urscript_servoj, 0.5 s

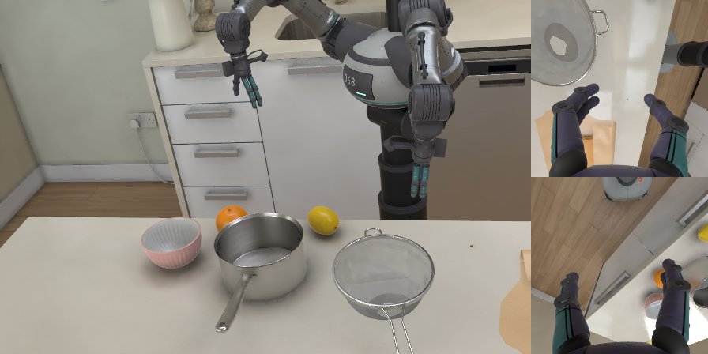R joints 145 8 35 77 -26 -78 -58, 368 -93 233, 0 0 -100, 0 100 0, 83, tips 0 -50 96, 8 49 97, -8 49 97. L joints 150 17 -44 84 18 -69 -9, 293 405 181, 4 -15 -99, -71 -70 8, 47, tips 0 32 96, 8 -26 97, -8 -26 97. Torso joints 373. Camera 990 1201 851, -38 -78 -50, -84 51 -15
servoj([2.5274, 0.1373, 0.6155, 1.3398, -0.4467, -1.3585, -1.0051]) # right
rq_move(0) # right
set_thumb([0.000, -0.050, 0.096]) # right
set_index([0.008, 0.049, 0.097]) # right
set_middle([-0.008, 0.049, 0.097]) # right
servoj([2.6132, 0.3038, -0.7622, 1.4636, 0.3210, -1.1965, -0.1574]) # left
rq_move(111) # left
set_thumb([0.000, 0.032, 0.096]) # left
set_index([0.008, -0.026, 0.097]) # left
set_middle([-0.008, -0.026, 0.097]) # left
set_torso([0.373])

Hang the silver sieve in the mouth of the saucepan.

servoj([2.4839, 0.2460, 0.5381, 1.3218, -0.5141, -1.3442, -1.1243]) # right
servoj([2.3489, 0.6759, -0.4895, 0.9622, 0.1909, -1.3407, -0.6794]) # left
rq_move(203) # left
set_thumb([0.000, 0.018, 0.094]) # left
set_index([0.008, -0.015, 0.095]) # left
set_middle([-0.008, -0.015, 0.095]) # left
